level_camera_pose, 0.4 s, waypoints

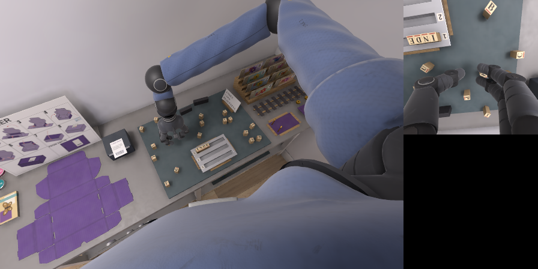R -130 797 426, 1 100 -1, -95 0 -31, 24, tips 0 -24 177, 15 22 178, -15 22 178. Head -19 60. Camera 898, 0 87 49, 100 0 0
R467699357501600499405500469024t500500500i500500500m500500500 E500500

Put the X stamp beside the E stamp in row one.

R457700357500600500403500523024t500501500i500500501 E500499
